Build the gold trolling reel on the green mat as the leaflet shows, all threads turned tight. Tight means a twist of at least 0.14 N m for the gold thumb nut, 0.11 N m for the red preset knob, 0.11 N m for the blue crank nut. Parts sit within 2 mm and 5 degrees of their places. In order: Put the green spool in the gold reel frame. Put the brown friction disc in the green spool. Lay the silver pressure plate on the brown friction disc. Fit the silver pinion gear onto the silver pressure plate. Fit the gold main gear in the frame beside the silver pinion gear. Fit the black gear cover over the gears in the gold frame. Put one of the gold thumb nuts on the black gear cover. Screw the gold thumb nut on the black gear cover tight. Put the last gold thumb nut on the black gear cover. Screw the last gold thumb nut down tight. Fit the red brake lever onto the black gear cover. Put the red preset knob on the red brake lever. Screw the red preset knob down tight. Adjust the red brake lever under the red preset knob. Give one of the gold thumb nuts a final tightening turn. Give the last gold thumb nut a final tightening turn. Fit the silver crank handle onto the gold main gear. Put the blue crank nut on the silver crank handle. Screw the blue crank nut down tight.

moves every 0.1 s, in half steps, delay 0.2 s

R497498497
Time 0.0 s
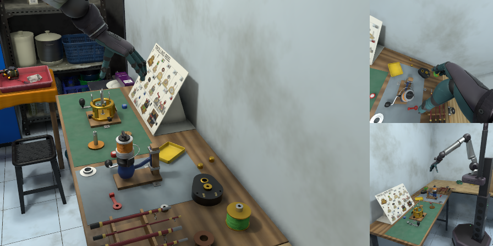C528 R454602514500600500600500505096t515488623i521606624m504606625r487607622l472604602e380503450

hold
Ri501500500r500489501l500498501
Ri502500500m501500500r500458494l502476507
Rm502500500r502436467l506446496
Rm502500500r503448447l507438468
Ri501500500r502475456l504462454
Rl502488462
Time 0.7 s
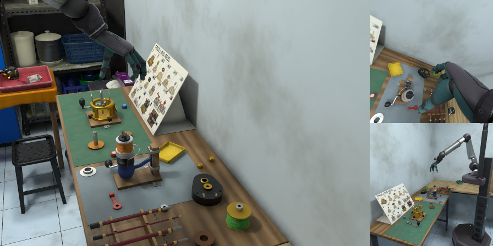C528 R454602514500600500600500505096t515488623i523605624m505606625r488551604l476564606e380503450

Rl500500484
Rr500501495l501500495
B502504500
B506515500
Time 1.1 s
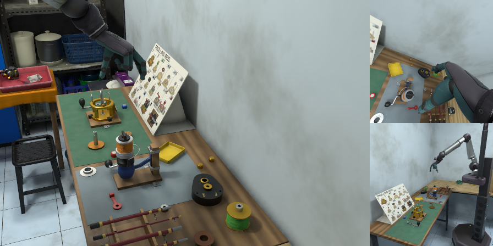C528 R454602514500600500600500505096t515488623i524605624m506606625r490539570l478539561e380503450

Rl500500499 B512529500
B518542499
B522551499
B523554500
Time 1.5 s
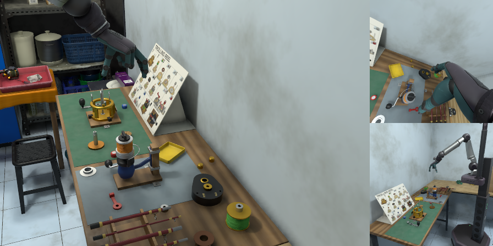C528 R456601521500600501600500505096t515488623i524605624m506606625r490540566l479539560e384503461

R500500500 B522551500
B519543500
B514532499
B507518500
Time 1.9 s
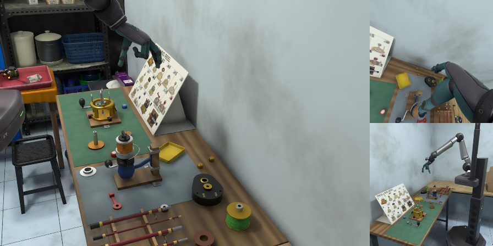C528 R466602545500600500600500505096t515488623i524605624m506606625r490540566l479539560e392503483

hold
hold
hold
hold
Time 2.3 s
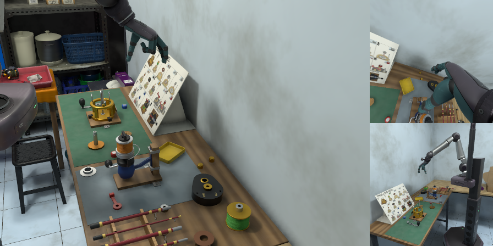C528 R468602551500600500600500505096t515488623i524605624m506606625r490540566l479539560e393503487

hold
hold
hold
hold
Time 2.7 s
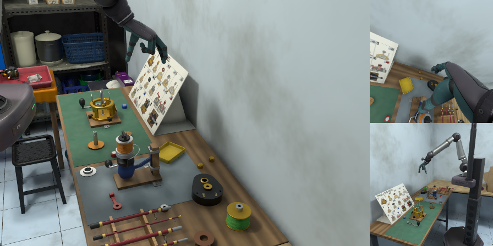C528 R468602551500600500600500505096t515488623i524605624m506606625r490540566l479539560e394503488

R499476496t500510501i500486501m500489500
R506458489t500512501i500485501m500488500
R529456461t500513501i500487500m500488500
R557472426t500512500i500489500m500488500
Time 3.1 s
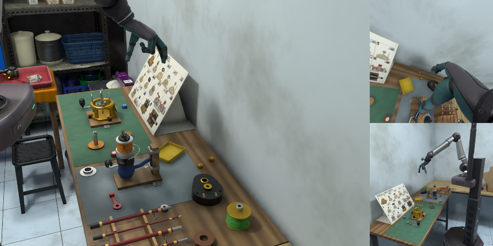C528 R468600551500600500600500505091t515493624i524597626m506601625r490540566l479539560e392502486

R586492395t500513500i500488500m500488500
R599504380t500512500i500488500m500488500
R606510372t500512500i500488500m500488500
R606510370t500511500i500495500m500488500
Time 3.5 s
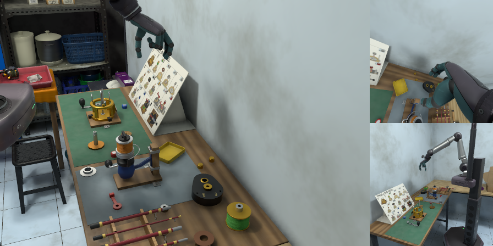C528 R479596538500600500600500505060t515509624i524581626m506585625r490540566l479539560e393502482

R605510370t500510500i500495500m500495500
R605512370t500502500i500497500m500495500
R605512370t500503500m500497500
R605512370t500502499i500498499m500497499e569536434
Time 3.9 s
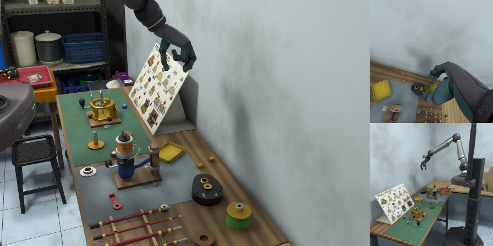C528 R498598516499600500600501505037t515521624i524573626m506574625r490540566l479539560e402505475

R605510370t501512498i499494499m500494498r500501498l500501498
R605510370t500503500i500498500m500498500r500500499l501500500
R604510372501498498500t500507499i500496500m500496500r500500498l500500498
R603512375t499495501i501503501m500502501r500500501l500500501
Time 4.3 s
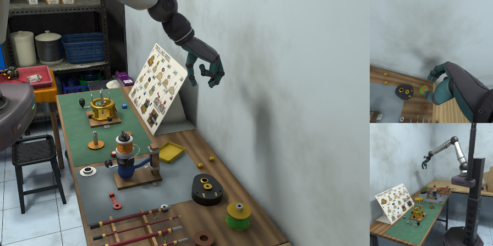C528 R518600493499600500600501505026t516527623i523568625m506568624r490540565l478539559e415512463

R594510383l500500501
R581510398
R557518428i500501500
R535524455m500501500
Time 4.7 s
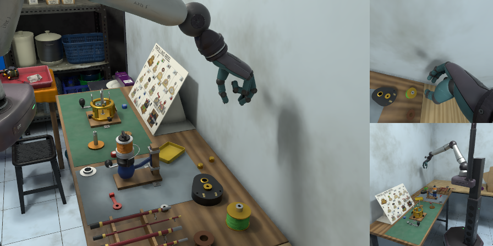C528 R536603471499600500600501506030t515525624i524570626m506569625r490540566l478539559e426524451

R515520480
R504508493
hold
hold
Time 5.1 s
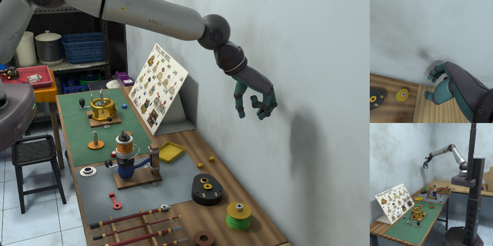C528 R543606463500600501600500506031t515524624i524570626m506570625r490540566l479539560e430530449

hold
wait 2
R496496501
hold
hold
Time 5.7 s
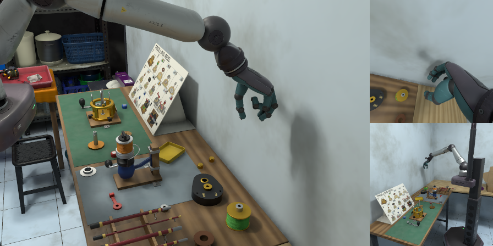C528 R543606463500600500600500506032t515524624i524570626m506570625r490540566l479539560e430529449

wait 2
R496504499
R496512499e501518496
R496524499e501530496
R498534499e503542499
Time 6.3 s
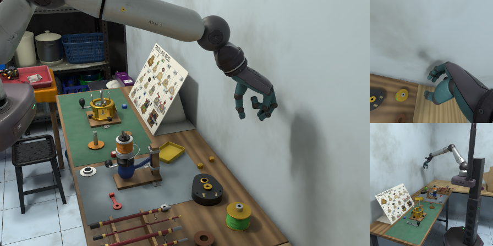C528 R542607463500600500600500506032t515524624i524570626m506570625r490540566l479539560e430530449

R500540500e502546501
R498550499e504552501
R497560501e504556499
R497558501e504556499
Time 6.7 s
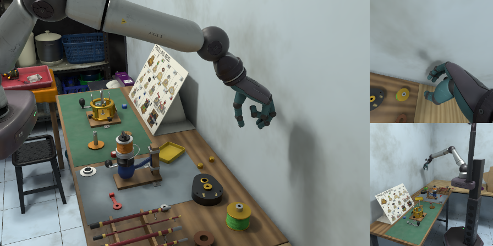C528 R542614463500600500600500506032t515524624i524570626m506570625r490540566l479539560e430537448

R497552501e502554501
R498550499e502554501
R496550499e502554501
R496552499e502554501
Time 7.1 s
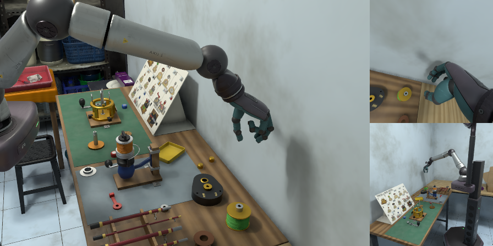C528 R542625463500600500600500506032t515524624i524570626m506570625r490540566l479539560e430547448

R498552499e502554501
R498548499e502552501
R498546499e502552501
R498548499e502552501
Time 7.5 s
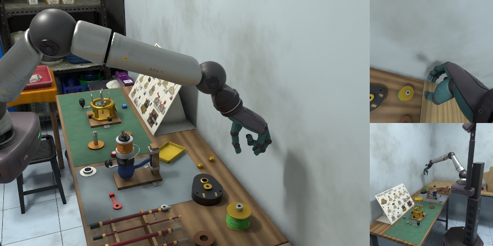C528 R542634463500600500600500506032t515524624i524570626m506570625r490540566l479539560e431556448

R498548499e502552501
R498546499e502552501
R498548499e502552501
R497546501e500552500
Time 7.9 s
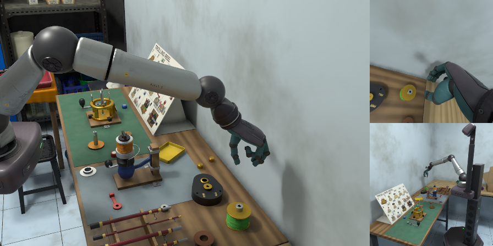C528 R542643463500600500600500506032t515524624i524570626m506570625r490540566l479539560e431565448

R497550501e503554499
R497548501e500552500
R496550499e502552501
R498548499e502552501
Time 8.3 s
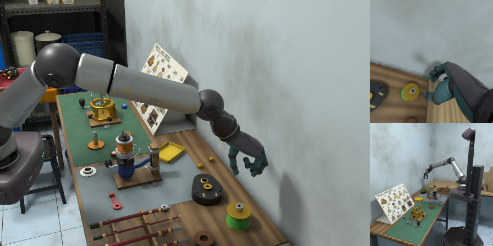C528 R542652463500600500600500506032t515524624i524570626m506570625r490540566l479539560e431574448

R498548499e502552501
R498546499e502552501
R498548499e502552501
R498548499e502552501
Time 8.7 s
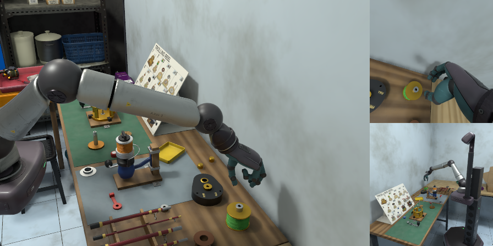C528 R542661463500600500600500506032t515524624i524570626m506570625r490540566l479539560e430583448

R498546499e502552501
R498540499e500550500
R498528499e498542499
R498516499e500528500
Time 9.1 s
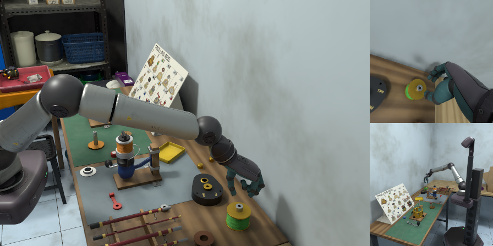C528 R542670463500600500600500506032t515524624i524570626m506570625r490540566l479539560e430592448

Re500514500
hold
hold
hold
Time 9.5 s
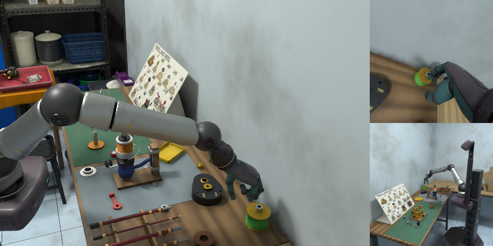C528 R542672463500600500600500506032t515524624i524570626m506570625r490540566l479539560e430595448

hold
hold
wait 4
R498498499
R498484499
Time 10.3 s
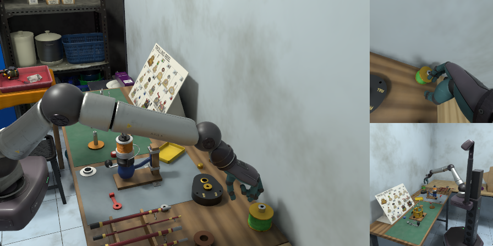C528 R542672463500600500600500506032t515524624i524570626m506570625r490540566l479539560e430595448

R500468500500502500500
R506460500504514499500
R515468500509528499500
R525484500513540498500
R530498499513546498500
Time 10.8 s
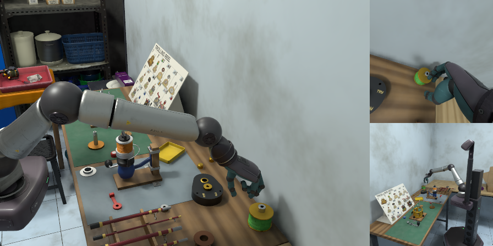C528 R543667463500600502600500501032t515524624i524570626m506570625r490540566l479539560e430594451

R534506498515548499500
R534510500514546496500
R532510500514546494500
R532510500513546494500
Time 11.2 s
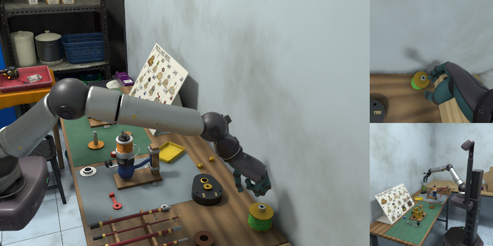C528 R549666463503599510597500474032t515524624i524570626m506570625r490540566l479539560e434596458

R530512499513546492500
R529514501513546492500
R521520500511540493500
R515524500506530494500
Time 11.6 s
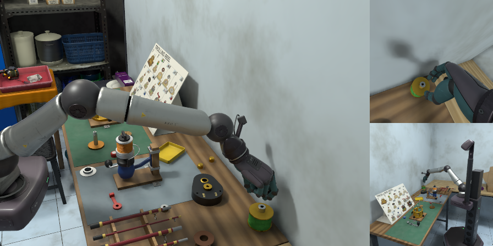C528 R555669463511598517585500448032t515524624i524570626m506570625r490540566l479539560e438600465

R504518499504518495500
R501508498
hold
hold
